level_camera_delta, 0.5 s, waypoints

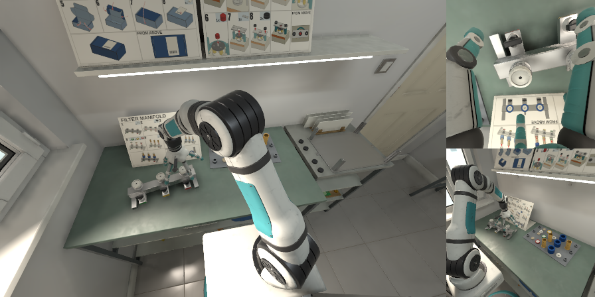R -211 684 472, 0 100 0, -68 0 73, 158, tips 0 -89 147, 104 -34 136, 52 72 147, -52 71 147, -104 -34 136. Base. Camera 817, 0 75 66, 100 0 0

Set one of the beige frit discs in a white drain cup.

R508500505500502500491t500509500i509497493m497495500r503495500l492498493 B500500500
